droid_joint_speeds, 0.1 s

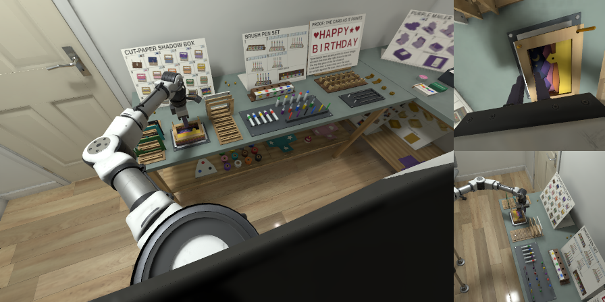R joints -35 81 89 74 -82 -87 53, 854 -26 48, 0 -2 -100, -100 2 0, 22. Torso joints 668. Base. Camera 238 -24 642, 54 -19 -82, -33 -94 0

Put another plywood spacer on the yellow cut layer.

[0.00, 0.02, -0.02, 0.01, -0.01, -0.03, 0.00, 0.73, 0.001, 0.000, 0.000, 0.00]
